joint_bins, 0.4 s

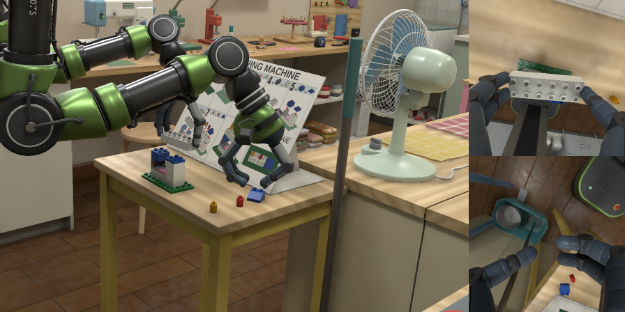R joints 16 -12 123 157 79 36, 400 -358 907, -1 1 -100, -59 81 1, 22, tips 0 -20 130, 12 19 130, -12 19 130. L joints -21 8 99 33 -86 123, 491 2 894, 0 2 -100, 14 -99 -2, 89, tips 0 52 145, 12 -55 147, -12 -55 147. Torso joints 678. Base. Camera -342 -1149 1323, 62 72 -32, 77 -64 6

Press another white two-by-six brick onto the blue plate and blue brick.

128 128 128 128 128 128 44 128 128 128 128 128 128 128 128 128 127 121 132 135 120 112 150 128 128 128 128 128 128 128 128 128 128 128 128 128
